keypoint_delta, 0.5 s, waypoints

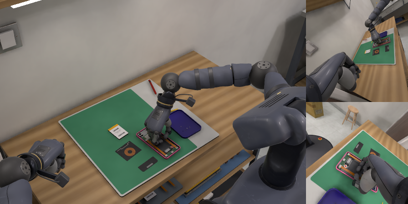R 61 988 909, 20 98 0, -67 14 -73, 2, tips 18 35 106, 18 59 108, 6 44 74, -10 40 66, -21 39 59. L -233 796 634, 8 96 28, -23 29 -93, 0, tips 21 -44 80, 17 -48 125, 6 -44 74, -10 -40 66, -22 -39 60. Base. Camera 1796, 2 66 75, 100 -2 0

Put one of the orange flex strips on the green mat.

R502498503504500501497501495t500500500i501500500m500501500r500500499l500500500 L500500500t500500500i500499500m500500500r500500500l500500501 B500500500
